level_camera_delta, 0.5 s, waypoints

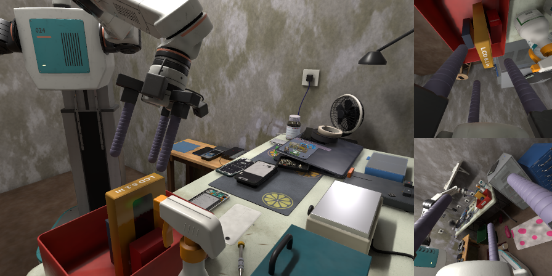R -980 9 578, 82 7 -57, -57 8 -82, 116. L -108 172 418, -28 90 -33, 76 0 -65, 79. Camera 396, 0 31 95, 100 -1 0

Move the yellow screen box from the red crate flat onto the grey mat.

R500500500500500500500 L490537488500500500500
